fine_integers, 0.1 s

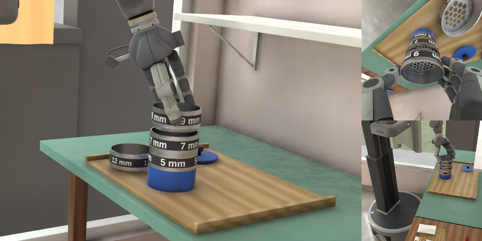R 496 91 177, 38 -14 -92, 34 94 0, 97, tips 0 -60 176, 30 54 178, 0 60 178, -30 55 178. Camera 96 -1085 427, 32 92 -22, 95 -32 7
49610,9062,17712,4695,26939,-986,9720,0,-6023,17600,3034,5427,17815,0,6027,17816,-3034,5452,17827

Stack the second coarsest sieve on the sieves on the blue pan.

49523,9109,17000,4704,26961,-965,8185,0,-4809,17598,3034,5105,17806,0,4727,17816,-3034,4947,17823
